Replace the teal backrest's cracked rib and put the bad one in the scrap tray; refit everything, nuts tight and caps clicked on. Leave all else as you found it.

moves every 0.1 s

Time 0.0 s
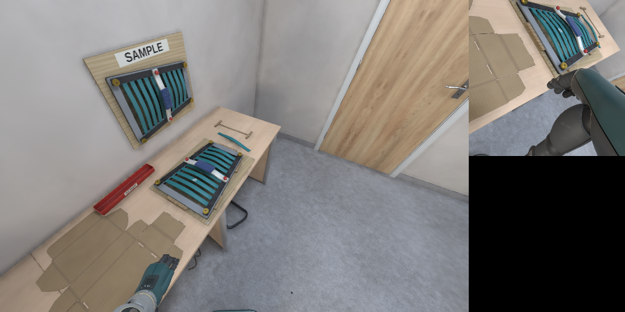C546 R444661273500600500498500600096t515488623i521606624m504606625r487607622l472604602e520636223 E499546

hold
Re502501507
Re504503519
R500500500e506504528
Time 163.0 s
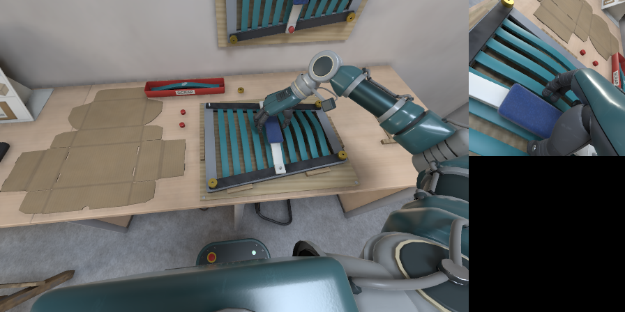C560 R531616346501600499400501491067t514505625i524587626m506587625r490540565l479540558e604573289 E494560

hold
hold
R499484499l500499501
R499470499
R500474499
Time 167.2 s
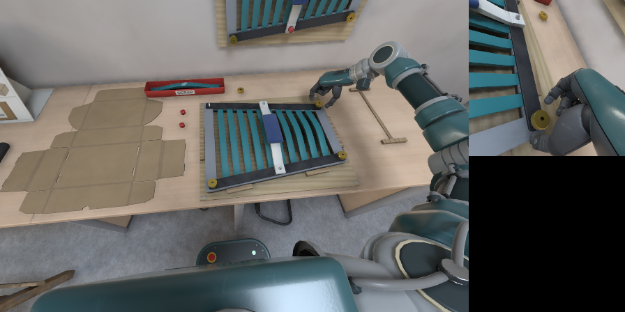C560 R581619379500600500422500563029t515516624i515577625m506543574r490540566l479539560e607570286 E494560

hold
R499500499
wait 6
R500501499t500504500i500496500
R501503496t500507499i500495499m500500499e502497498
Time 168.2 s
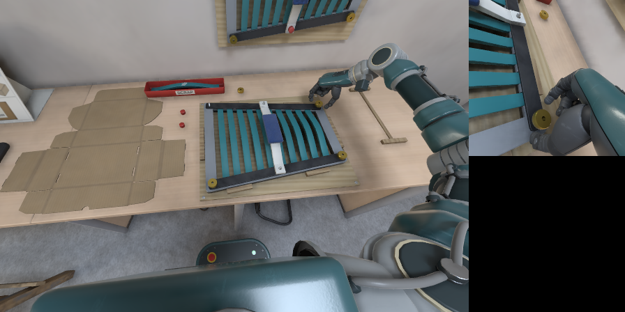C560 R581620379500600500422500563029t515516624i515577625m506543574r490540566l479539560e607570286 E494560

R502503482t500503500i500499500m500501500
R504500472t500503500i500497500m500501500
R517499493t501510498i501490498m500500498r500500498l500501498
R525499526t500502500i500498500m500499500r500500499l500501500
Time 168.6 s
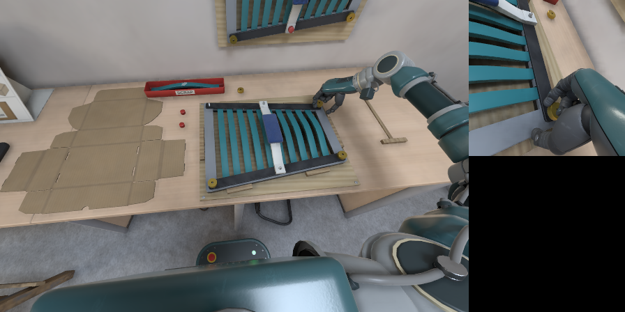C560 R584621373500600500422500562019t515524624i517572625m506544573r490540566l479539559e611568281 E494560

R507500545t500497500i499501500m500500501r500500501l500500501
R488500542t499494501i493497500r500500501
R462501505i498498500
R461497470
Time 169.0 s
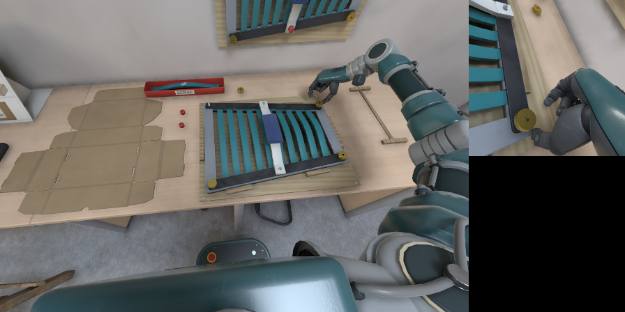C560 R580622385500600500422500562024t513520624i515574626m506544574r490540566l479539560e603571291 E494560

R488497453
R514498458t511505501e524489466
R536499494500501500500t508506500
R538501528t502501500
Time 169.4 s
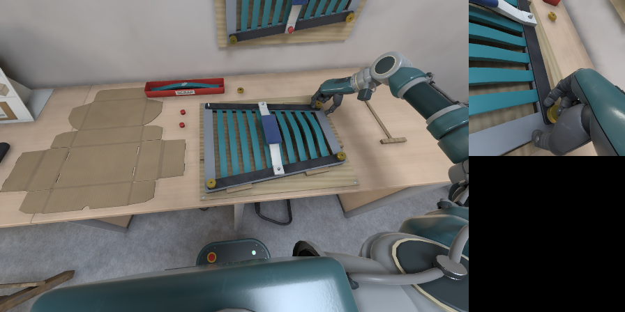C560 R581621372501600501422500562024t514520624i515574626m506544574r490540566l479539560e611568280 E494560

R512501545
R485500538i498491499
R461498506
R460497472i500499500
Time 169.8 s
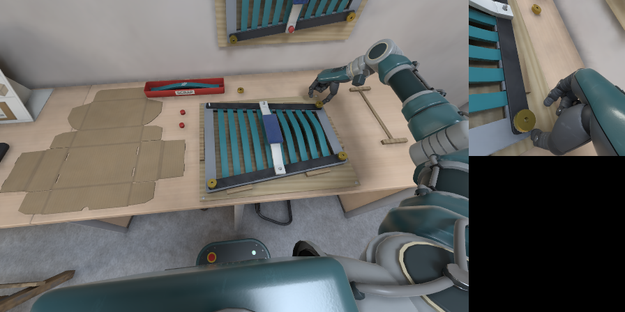C560 R580621385500600500422500563024t513519624i515573625m506544574r490540566l479539560e603571291 E494560

R486498455
R512499457t511505501e525489465
R534499490t508507500
R540500525t502502500
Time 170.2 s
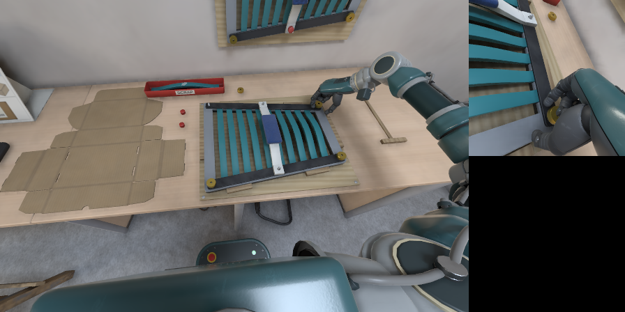C560 R581621372501600501422500563024t514520624i515573625m506544574r490540566l479539560e612568280 E494560

R514501543
R488501541i498491499
R462499509i499497499
R458496475i500499500
